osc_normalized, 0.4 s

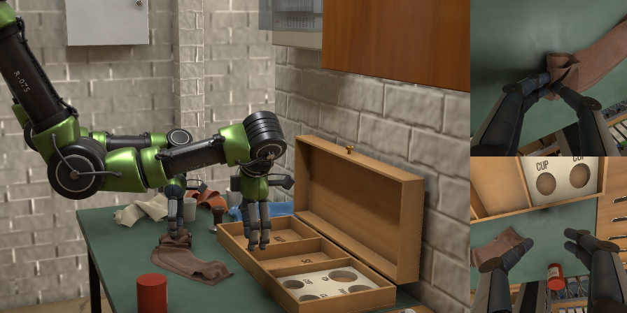R 571 -290 138, 0 0 -100, -12 -99 0, 48, tips 0 -33 145, 12 32 147, -12 32 147. L 499 63 39, -10 -24 -97, -36 -90 26, 0, tips 0 12 146, 12 -5 147, -12 -4 147. Base. Camera 110 -1396 586, 35 91 -23, 93 -36 0

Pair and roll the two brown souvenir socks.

[0.000, 0.000, 0.000, 0.000, 0.000, 0.000, 0.24, 0.000, 0.000, 0.000, 0.000, 0.000, 0.000, 0.000, 0.000, 0.000, -0.023, -0.091, 0.068, 0.326, -0.103, 0.112, 1.00, 0.000, 0.000, 0.000, 0.000, 0.000, 0.000, 0.000, 0.000, 0.000, 0.000, 0.000, 0.000]
